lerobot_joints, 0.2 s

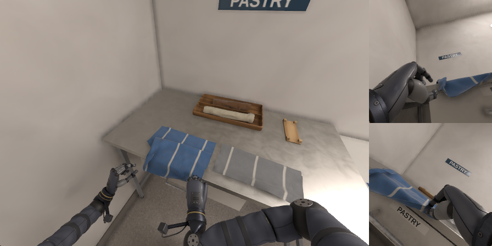R joints 51 13 -116 107 -42 -102 106, 440 47 878, 76 10 -64, 64 9 77, 0, tips 13 40 125, 17 51 126, 6 45 62, -10 43 56, -22 41 51. L joints -6 35 -16 62 12 75 42, 461 329 842, 79 -60 -8, -21 -14 -97, 12, tips 16 -27 123, 16 -65 124, 6 -44 73, -10 -40 65, -21 -39 59. Torso joints 729. Base. Head 11 40. Camera 133 17 1450, 75 15 -64, 20 -98 0
{"right_j1.pos": 51.3, "right_j2.pos": 12.5, "right_j3.pos": -115.7, "right_j4.pos": 107.3, "right_j5.pos": -41.9, "right_j6.pos": -101.6, "right_j7.pos": 105.9, "right_grip.pos": 0, "right_thumb_x.pos": 12.5, "right_thumb_y.pos": 39.8, "right_thumb_z.pos": 125.2, "right_index_x.pos": 17.0, "right_index_y.pos": 51.2, "right_index_z.pos": 125.6, "right_middle_x.pos": 6.5, "right_middle_y.pos": 45.2, "right_middle_z.pos": 62.4, "right_ring_x.pos": -10.1, "right_ring_y.pos": 42.6, "right_ring_z.pos": 56.0, "right_little_x.pos": -21.8, "right_little_y.pos": 41.4, "right_little_z.pos": 50.8, "left_j1.pos": -6.4, "left_j2.pos": 34.9, "left_j3.pos": -15.5, "left_j4.pos": 62.3, "left_j5.pos": 12.1, "left_j6.pos": 75.0, "left_j7.pos": 42.5, "left_grip.pos": 13, "left_thumb_x.pos": 15.5, "left_thumb_y.pos": -26.8, "left_thumb_z.pos": 123.2, "left_index_x.pos": 16.0, "left_index_y.pos": -64.9, "left_index_z.pos": 124.5, "left_middle_x.pos": 6.2, "left_middle_y.pos": -43.7, "left_middle_z.pos": 73.3, "left_ring_x.pos": -10.0, "left_ring_y.pos": -40.4, "left_ring_z.pos": 65.0, "left_little_x.pos": -21.2, "left_little_y.pos": -39.0, "left_little_z.pos": 59.1, "t1.pos": 728.6, "forward.pos": 0.0, "left.pos": 0.0, "turn_left.pos": 0.0, "pan.pos": 11.4, "tilt.pos": 40.0}

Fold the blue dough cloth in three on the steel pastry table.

{"right_j1.pos": 51.3, "right_j2.pos": 12.5, "right_j3.pos": -115.7, "right_j4.pos": 107.3, "right_j5.pos": -41.9, "right_j6.pos": -101.6, "right_j7.pos": 106.0, "right_grip.pos": 0, "right_thumb_x.pos": 18.5, "right_thumb_y.pos": 73.4, "right_thumb_z.pos": 108.7, "right_index_x.pos": 22.8, "right_index_y.pos": 19.3, "right_index_z.pos": 108.6, "right_middle_x.pos": 6.5, "right_middle_y.pos": 44.4, "right_middle_z.pos": 63.0, "right_ring_x.pos": -10.6, "right_ring_y.pos": 42.1, "right_ring_z.pos": 56.7, "right_little_x.pos": -21.1, "right_little_y.pos": 40.6, "right_little_z.pos": 51.6, "left_j1.pos": -4.4, "left_j2.pos": 35.9, "left_j3.pos": -17.6, "left_j4.pos": 60.0, "left_j5.pos": 11.7, "left_j6.pos": 76.1, "left_j7.pos": 47.1, "left_grip.pos": 9, "left_thumb_x.pos": 15.2, "left_thumb_y.pos": -27.8, "left_thumb_z.pos": 123.4, "left_index_x.pos": 16.0, "left_index_y.pos": -64.1, "left_index_z.pos": 124.2, "left_middle_x.pos": 6.1, "left_middle_y.pos": -43.7, "left_middle_z.pos": 73.3, "left_ring_x.pos": -10.0, "left_ring_y.pos": -40.5, "left_ring_z.pos": 64.9, "left_little_x.pos": -21.0, "left_little_y.pos": -39.0, "left_little_z.pos": 59.0, "t1.pos": 728.6, "forward.pos": -0.1, "left.pos": 0.0, "turn_left.pos": 0.0, "pan.pos": 11.4, "tilt.pos": 40.1}
